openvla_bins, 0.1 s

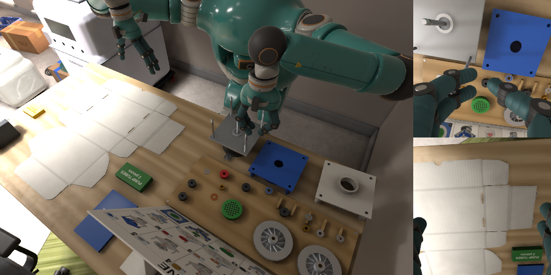R -226 -248 814, 7 64 76, 83 39 -40, 126, tips 0 -75 146, 12 74 147, -12 74 147. L 129 -22 648, 6 64 77, 89 31 -33, 11, tips 0 15 145, 12 -14 146, -12 -14 146. Base. Camera 1406, -7 -64 -77

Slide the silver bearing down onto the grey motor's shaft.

128 128 128 128 128 128 255 128 128 128 128 128 128 128 128 128 134 144 126 128 127 127 57 128 128 128 128 128 128 128 128 128 128 128 128
